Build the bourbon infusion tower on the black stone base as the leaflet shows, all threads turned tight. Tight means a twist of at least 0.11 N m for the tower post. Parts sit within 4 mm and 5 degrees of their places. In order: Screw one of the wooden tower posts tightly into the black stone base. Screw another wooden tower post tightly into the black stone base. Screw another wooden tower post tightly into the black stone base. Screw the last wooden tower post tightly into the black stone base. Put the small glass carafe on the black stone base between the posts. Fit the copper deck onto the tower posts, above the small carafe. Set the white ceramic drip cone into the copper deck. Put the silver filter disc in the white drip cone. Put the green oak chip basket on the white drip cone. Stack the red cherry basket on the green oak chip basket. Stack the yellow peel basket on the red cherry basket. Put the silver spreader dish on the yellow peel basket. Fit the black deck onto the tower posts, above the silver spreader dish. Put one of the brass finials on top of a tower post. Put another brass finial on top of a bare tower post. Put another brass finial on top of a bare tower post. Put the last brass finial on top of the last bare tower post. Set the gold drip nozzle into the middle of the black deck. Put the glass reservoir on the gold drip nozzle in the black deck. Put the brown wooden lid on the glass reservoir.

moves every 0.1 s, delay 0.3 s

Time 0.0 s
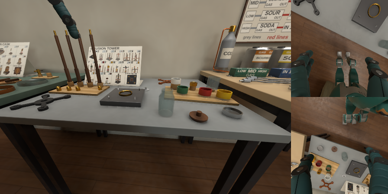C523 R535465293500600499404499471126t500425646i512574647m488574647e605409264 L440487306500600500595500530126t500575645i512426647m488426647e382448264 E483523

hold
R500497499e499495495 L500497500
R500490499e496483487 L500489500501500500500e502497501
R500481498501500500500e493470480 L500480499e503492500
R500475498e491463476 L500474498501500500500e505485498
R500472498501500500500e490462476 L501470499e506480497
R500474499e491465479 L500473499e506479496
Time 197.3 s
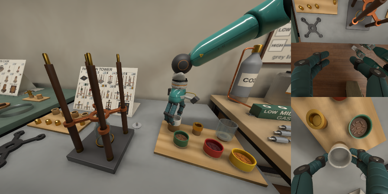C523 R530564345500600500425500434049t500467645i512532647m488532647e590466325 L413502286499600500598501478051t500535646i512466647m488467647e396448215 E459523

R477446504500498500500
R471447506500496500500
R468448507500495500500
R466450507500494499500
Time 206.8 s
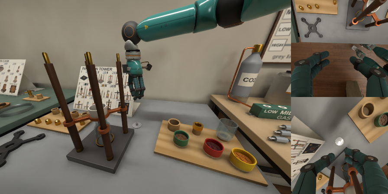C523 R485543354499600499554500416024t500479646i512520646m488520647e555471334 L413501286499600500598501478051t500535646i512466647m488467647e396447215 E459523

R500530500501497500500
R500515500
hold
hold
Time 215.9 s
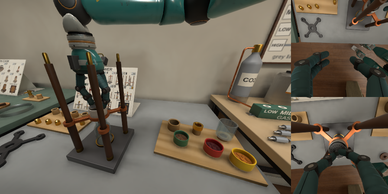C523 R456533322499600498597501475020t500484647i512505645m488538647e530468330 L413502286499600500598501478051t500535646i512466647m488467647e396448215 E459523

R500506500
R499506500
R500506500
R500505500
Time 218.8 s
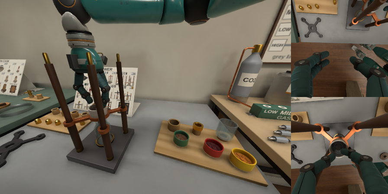C523 R456531322499600498597501476025t500483644i512511646m488538647e530468330 L413501286499600500598501478051t500535646i512466647m488467647e396448215 E459523

hold
R500498500t500490500i500513500m500487500 L500498500
R502489500t500482500i500522500m500495500 L497491500
R507479500501499500500t500475500i500524501m500506500 L494482500
R516468499t500481500i500521500m500511500 L490470496
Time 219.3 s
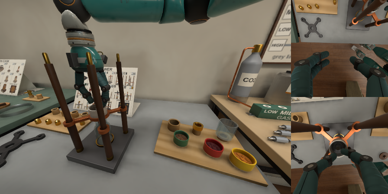C523 R456531322499600498597500476023t500484646i512511646m488537647e530468330 L413502286499600500598501478051t500535646i512466647m488467647e396448215 E459523

R527465497501498500500 L487463491
R536473495500497500500 L485460486500500499500
R543489494500496499500 L485465484
R547509494500496499500 L487473486
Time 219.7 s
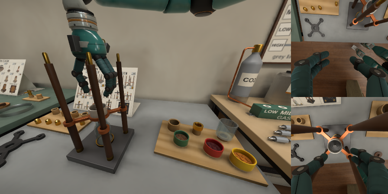C523 R461520322499600499597501477062t500460646i512537647m488539647e534463331 L410492285499600500598501478051t500535646i512466647m488467647e396444214 E459523

R547526495500495499500 L492482490
R543538496500495499500 L496491495
R537544497500495499500
R528548498500496500500e524515498
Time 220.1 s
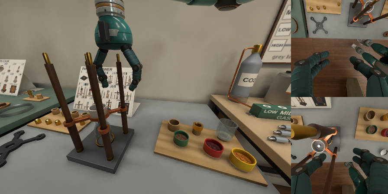C523 R480519319499600500598501483067t500457646i512542647m488541647e551459333 L404478279500600500598500478051t500535646i512466647m488467647e396439208 E459523

R519546499500496500500e515515499
R511537500
R504526499500499500500
R500512500
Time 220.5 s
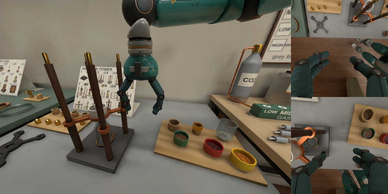C523 R495538318500600500599500489067t500457646i512542647m488541647e565466333 L403477278500600500598500478051t500535646i512466647m488467647e396438207 E459523

R500504500
L500500500
hold
B500500499
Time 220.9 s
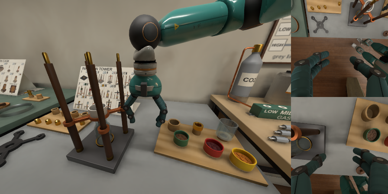C523 R497547317500600500600500491067t500457646i512542647m488541647e567471333 L403477278500600500598500478051t500535646i512466647m488467647e396438207 E459523

B501501494
B502503485
B504506474
B505508464
B506509455
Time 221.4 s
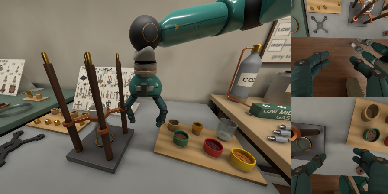C523 R497547317500600500600500491067t500457646i512542647m488541647e567471333 L403477278500600500598500478051t500535646i512466647m488467647e396438208 E459523

B507511446
B509512438
B510513433
B511514428
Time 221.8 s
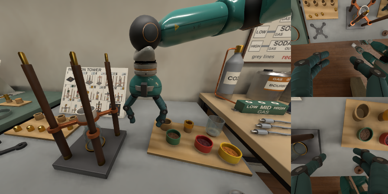C523 R497547317500600500600500491067t500457646i512542647m488541647e567471333 L403477278500600500598500478051t500535646i512466647m488467647e396438208 E459523

B511515424
B511516420
B512516419
B512516420
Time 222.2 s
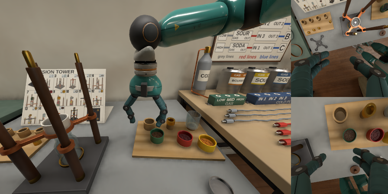C523 R497547317500600500600500491067t500457646i512542647m488541647e567471333 L403477278500600500598500478051t500535646i512466647m488467647e396438208 E459523

B511516422
B511515425
B510514430
B509513435
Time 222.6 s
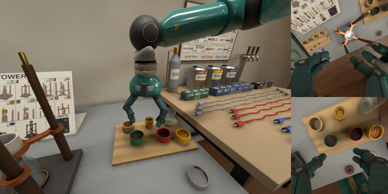C523 R497547317500600500600500491067t500457646i512542647m488541647e567471333 L403476278500600500598500478051t500535646i512466647m488467647e396438208 E459523

B508511441
B508510449
B506509458
B504507468
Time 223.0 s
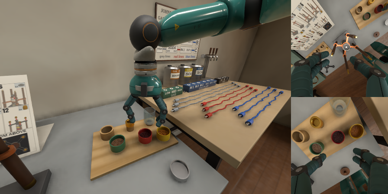C523 R497547317500600500600500491067t500457646i512542647m488541647e567471333 L403477278500600500598500478051t500535646i512466647m488467647e396437208 E459523

B503504478
B502502488
hold
hold
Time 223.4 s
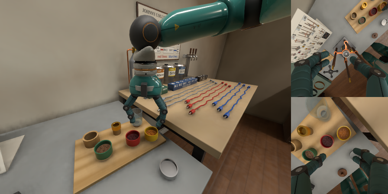C523 R497547317500600500600500491067t500457646i512542647m488541647e567471332 L403477278500600500598500478051t500535646i512466647m488467647e396438208 E459523

hold
hold
hold
hold
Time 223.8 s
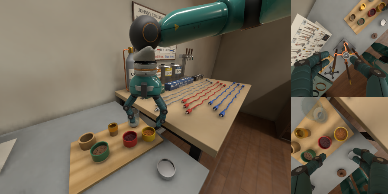C523 R497547317500600500600500491067t500457646i512542647m488541647e567471332 L403477278500600500598500478051t500535646i512466647m488467647e396438207 E459523

R490501498
R479502495500499500500
R465504491500497500500
R454505489500495500500
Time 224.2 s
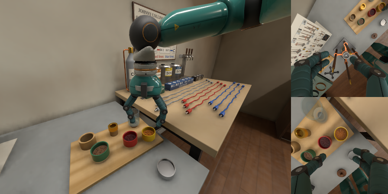C523 R496547317500600500600500491067t500457646i512542647m488541647e567471333 L403477278500600500598500478051t500535646i512466647m488467647e396438207 E459523

R447508489500493500500
R445512489500493500500
R449518491500494500500
R458523493500494500500
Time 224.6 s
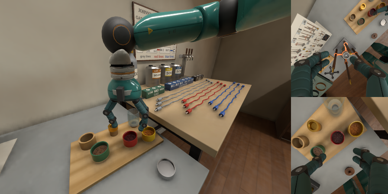C523 R480549314500600500600500497067t500457646i512542647m488541647e552475333 L403477278500600500598500478051t500535646i512466647m488467647e396438207 E459523

R473524495
R487521498500498501500
R496513500
hold
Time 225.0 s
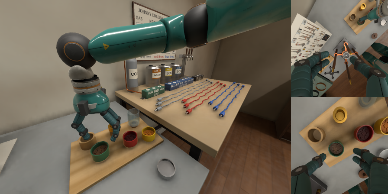C523 R460558311501600500600499506067t500457646i512542647m488541647e530482329 L403477278500600500598500478051t500535646i512466647m488467647e396438208 E459523

R500501500
hold
hold
hold
R501509500
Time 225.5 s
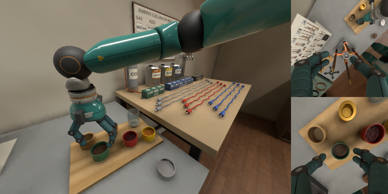C523 R458562310500600500600500507067t500457646i512542647m488541647e527486327 L403476278500600500598500478051t500535646i512466647m488467647e396437207 E459523

R501517499
R500521499
R500519500
R500513500
hold
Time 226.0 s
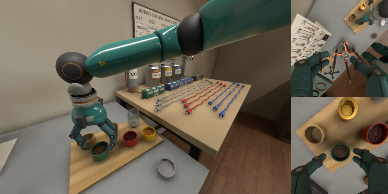C523 R458565310500600500600500507067t500457646i512542647m488541647e527488327 L403477278500600500598500478051t500535646i512466647m488467647e396438207 E459523

hold
hold
Rt500504500i500496500m500496500
Rt500505500i500495500m500495500
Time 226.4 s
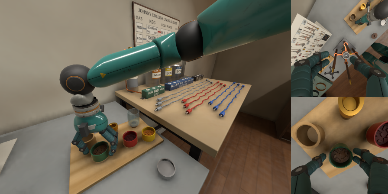C523 R458572310500600500600500507067t500457646i512542647m488541647e526491326 L403477278500600500598500478051t500535646i512466647m488467647e396438207 E459523

Ri500495500
Rt500505500i500495500m500495500
Rt500505500i500495500m500495500
Rt500505500i500495500m500495500
Rt500505500i500495500m500494500
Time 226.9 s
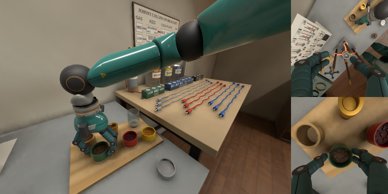C523 R458572310500600500600500507059t500462646i512537647m488537647e526491326 L403477278500600500598500478051t500535646i512466647m488467647e396438207 E459523

Rt500501500i500499500m500494500
Rt500504499i500497499m500497499
Rt500509498i500494499m500495499
Rt500513497i500491499m500492498
Ri500492499
Rt500512497i500491498m500490498
hold
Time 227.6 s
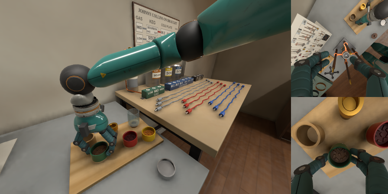C523 R458572310500600500600500507050t500466646i512533647m488532647e526491326 L403477278500600500598500478051t500535646i512466647m488467647e396438207 E459523

hold
E508500
E531500
E564500
E597500
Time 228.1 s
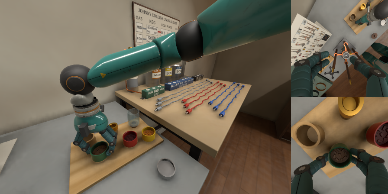C523 R458572310500600500600500507048t500467645i512533646m488532647e527491326 L403477278500600500598500478051t500535646i512466647m488467647e396438208 E459523

E620500
E628500
E620500
E596500
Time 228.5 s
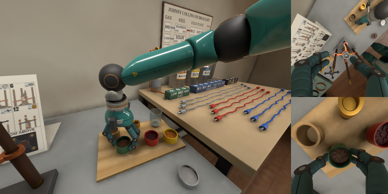C523 R482572318500600500598500479048t500467645i512533646m488532647e552491313 L421477302500600500588500452051t500535646i512466647m488467647e394438236 E475523

E560500
hold
hold
hold
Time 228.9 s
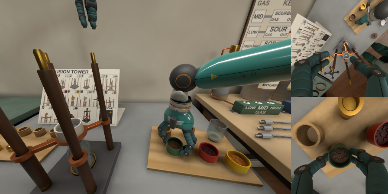C523 R525572314500600500576500435048t500467645i512533646m488532647e585491277 L464477329500600500555500416051t500535646i512466647m488467647e409438283 E504523

hold
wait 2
R500490500500499500500 L495492502
R498478499 L489483505
R494464498500498500500 L478476509e495484491
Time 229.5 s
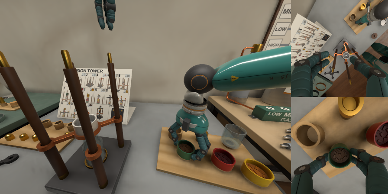C523 R531572311500600500572500430048t500467645i512533646m488532647e588491271 L471477331500600500549500413051t500535646i512466647m488467647e413438289 E507523

R489455496500497500500 L468476512e492482489
R483448495500495499500 L459483517e489486489
R478447493500494499500 L453493522500500501500e488494492
R473449492500494500500 L453499524
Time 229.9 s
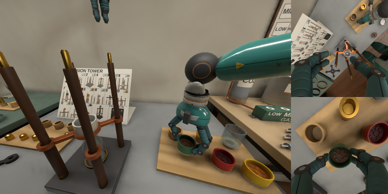C523 R529563311500600500573500432048t500467645i512533646m488532647e589487272 L466470333500600500549500413051t500535646i512466647m488467647e412434287 E507523

R472450491499494500500 L456501524
R471449490499493500500e480470510 L466501519
R469451490500492500500 L477502512
R468452490500492500500 L488502506
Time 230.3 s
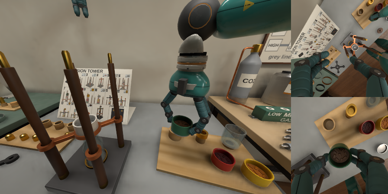C523 R521541308500600501578500438048t500467645i512533646m488532647e586475275 L447466342500600500549500413051t500535646i512466647m488467647e407431284 E507523

R467452491500492500500 L496500502
R466453492500492500500
R464454493499491500500
R462456495499491500500
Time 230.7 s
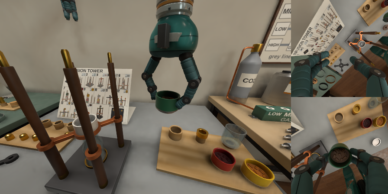C523 R507519304500600500585500447048t500467645i512533646m488532647e576463279 L436466347500600500549500413051t500535646i512466647m488467647e406433284 E507523

R459459497500492500500
R455465499500492500500 L500500500
R452472501500492500500e448474492
R452488504500493500500e449481490
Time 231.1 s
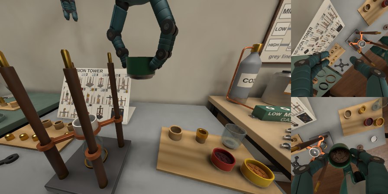C523 R491499301500600500591500459048t500467645i512533646m488532647e561452281 L436466348500600500549500413051t500535646i512466647m488467647e406433284 E507523

R454505506500493500500
R462527507500493500500
R470541507501494500500
R480552505501495501500
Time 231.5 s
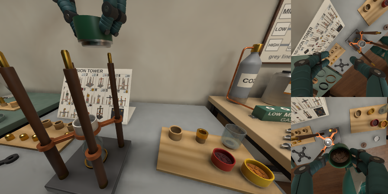C523 R471487302500600500595500469048t500467645i512533646m488532647e540442278 L436466348500600500549501413051t500535646i512466647m488467647e406433284 E507523

R488555503500495501500
R494555502500495500500
R497550501501496500500
R499540500
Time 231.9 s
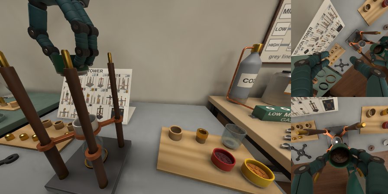C523 R458503305501600500598499478048t500467645i512533646m488532647e526451277 L436467348500600500549500413051t500535646i512466647m488467647e406433284 E507523

R500527500
R500513500
R500504500
hold
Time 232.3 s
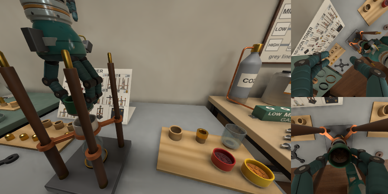C523 R456525306501600500599499484048t500467645i512533646m488532647e524462278 L436466348500600500549500413051t500535646i512466647m488467647e406433284 E507523

hold
R500500501
R500501502499500501500
R500502502
R500503501
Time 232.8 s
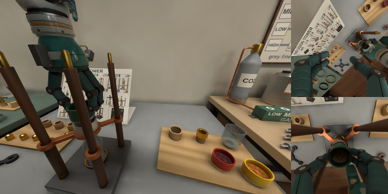C523 R456528306501600500599500484048t500467645i512533646m488532647e524464278 L436466348500600500549500413051t500535646i512466647m488467647e406433284 E507523

R500505500
R500505500
R500505500
R500505500
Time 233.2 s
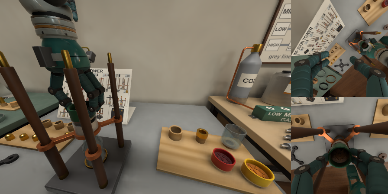C523 R456529306500600500599500484048t500467645i512533646m488532647e524465278 L436467348500600500549500413051t500535646i512466647m488467647e406433284 E507523

R500504500
hold
hold
R500500501t500510498m500491498
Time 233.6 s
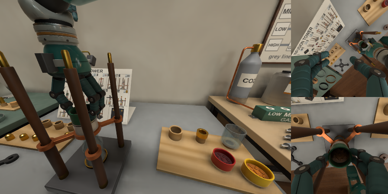C523 R456532306500600500599500484048t500467645i512533646m488532647e524466278 L436466348500600500549500413051t500535646i512466647m488467647e406433284 E507523

Rt500505499i500496499m500496499
Rt500499500i500501500m500501500
Rt500498500i500502500m500502500
Rt500497500i500503500m500503500
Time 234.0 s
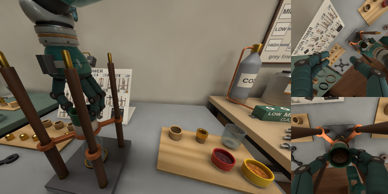C523 R456532307500600500599500484048t500467645i512533646m488532647e524467278 L436467348500600500549500413051t500535646i512466647m488467647e406433284 E507523

Rt500496500i500504500m500504500
Rt500492500i500508500m500508500
R500492499i500506500
R501482499
R507474498
R517471497
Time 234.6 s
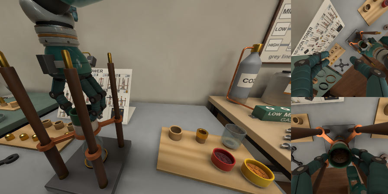C523 R456532307500600500599500484059t500462645i512538646m488537647e524467278 L436467348500600500549500413051t500535646i512466647m488467647e406433284 E507523

R533476495500504500500
R548485493500510500500
R557497492500516500500
R560506492500521500500
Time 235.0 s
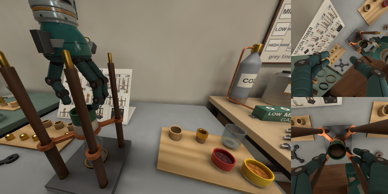C523 R459522306500600500599500484068t500457645i512542646m488542647e529461279 L436466348500600500549500413051t500535646i512466647m488467647e406433284 E507523

R560513492500525500500
R559518494500528500500
R557521497499530500500
R556524499499531500500
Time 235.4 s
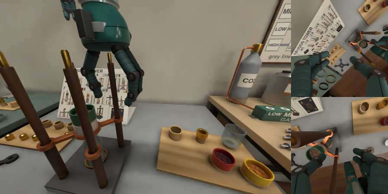C523 R482519302499600501593501463068t500457645i512542646m488542647e553458282 L436467348500600500549500413051t500535646i512466647m488467647e406433284 E507523

R555526501500532499500
R554527503500532499500
R553528504500532500500
R554530504500531500500
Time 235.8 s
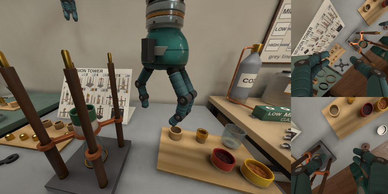C523 R507528300499600500568501427068t500457645i512542646m488542647e578461278 L436466348500600500549500413051t500535646i512466647m488467647e406433284 E507523

R553531504500529500500
R552532505500527500500
R548533505500524500500
R542534504500520500500e519511483
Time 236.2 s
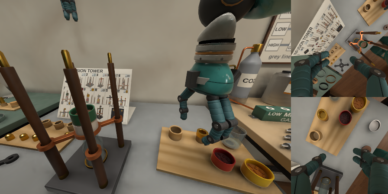C523 R530541301500600500526500404068t500457645i512542646m488542647e596467270 L436466348500600500549500413051t500535646i512466647m488467647e406433284 E507523

R531532502500515500500
R518526501500509500500
R509517501500505499500
hold
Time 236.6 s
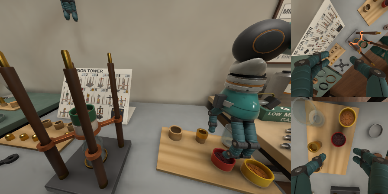C523 R551555303500600500490500401068t500457645i512542646m488542647e607472261 L436466348500600500549500413051t500535646i512466647m488467647e406433284 E507523

hold
hold
R499508500
R499517500501500501500
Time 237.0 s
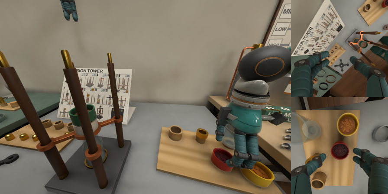C523 R556563303500600500480500402068t500457645i512542646m488542647e609476259 L436467348500600500549500413051t500535646i512466647m488467647e406433284 E507523

R499521499
R499519499
R500511500
hold
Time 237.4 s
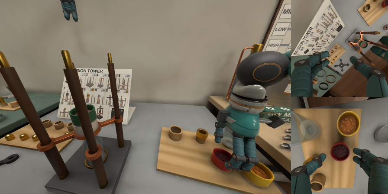C523 R556566303500600500481500402068t500457645i512542646m488542647e608478260 L436467348500600500549500413051t500535646i512466647m488467647e406433284 E507523

R500500500
hold
hold
hold
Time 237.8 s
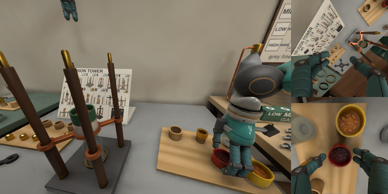C523 R556571303499600501481500402068t500457645i512542646m488542647e607481260 L436466348500600500549500413051t500535646i512466647m488467647e406433284 E507523

Rt500505500i500495500m500495500
R501501500
Rt500505500i500495500m500495500
Rt500505500i500495500m500495500
Rt500505500i500495500m500495500
Rt500505500i500495500m500495500
